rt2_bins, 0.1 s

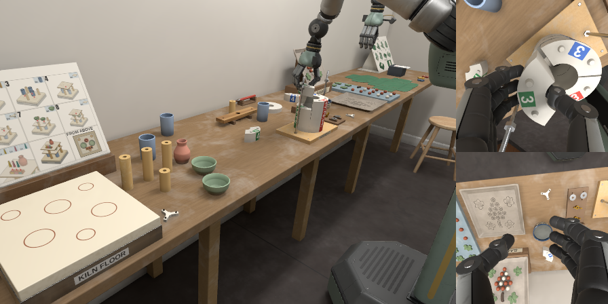R 502 -370 352, 0 0 -100, 0 100 0, 49, tips 0 -35 144, 23 33 146, 0 33 146, -23 33 146. L 565 91 204, 6 9 -99, -67 -74 -10, 26, tips 0 21 144, 23 -19 146, 0 -22 146, -23 -19 145. Base. Camera -112 1311 536, 60 -67 -44, -73 -68 5

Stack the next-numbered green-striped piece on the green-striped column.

0 128 128 128 128 128 128 153 128 128 128 128 128 128 128 128 128 128 128 128 128 129 122 126 131 129 234 128 128 128 128 128 128 128 128 128 128 128 128 128 128 128
